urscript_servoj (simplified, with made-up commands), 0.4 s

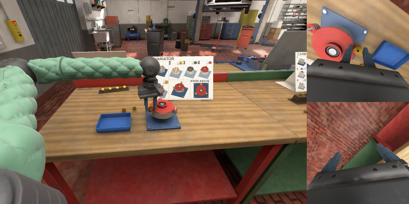R joints 114 78 -100 107 -81 102 -151, 660 -560 223, 0 0 -100, 0 100 0, 110. L joints 104 69 -100 125 -85 89 -77, 615 347 111, 0 0 -100, -74 67 0, 31. Torso joints 623. Head 31 32. Camera 137 45 504, 72 43 -54, 51 -86 0
right: servoj([1.9904, 1.3614, -1.7369, 1.8606, -1.4188, 1.7756, -2.6338])
right: rq_move(0)
left: servoj([1.8133, 1.2109, -1.7422, 2.1797, -1.4787, 1.5612, -1.3472])
left: rq_move(182)
set_torso([0.623])
set_head([0.5361, 0.5599])

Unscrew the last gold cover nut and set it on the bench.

left: servoj([1.8020, 1.2115, -1.7280, 2.1774, -1.4764, 1.5651, -2.2295])
set_head([0.5348, 0.5601])
